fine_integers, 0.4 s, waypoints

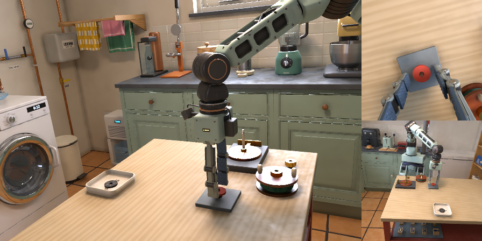R 518 349 49, 0 1 -100, 21 -98 -1, 52. Base. Camera 119 920 431, 63 -72 -30, -77 -63 -9
51821,34869,4876,-31182,-3234,10,5227,0,0,0

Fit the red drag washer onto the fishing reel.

51872,34900,4160,-31175,-3230,-32,5228,0,-21,-1
